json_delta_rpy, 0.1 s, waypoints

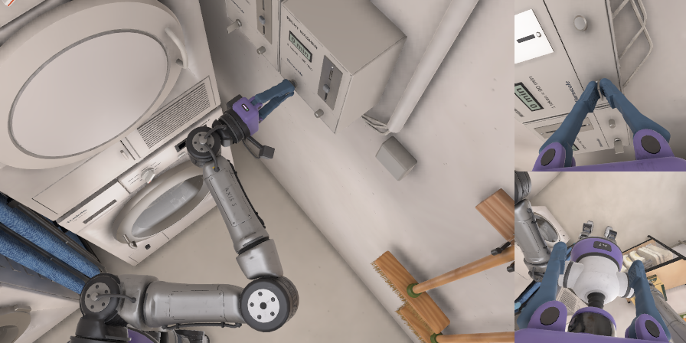R 305 52 133, 0 0 -100, 0 -100 0, 100. L 353 713 27, 70 71 -3, -2 -2 -100, 2. Camera 382 217 942, -7 32 -94, 99 12 -3

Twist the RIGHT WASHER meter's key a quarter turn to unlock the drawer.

{"right": {"position": {"x": -0.5, "y": -0.1, "z": 0.1}}, "left": {"position": {"x": -0.8, "y": 0.6, "z": 0.6}, "rotation": {"roll": 1.6, "pitch": 1.3, "yaw": -0.4}, "grip": 0.00}}
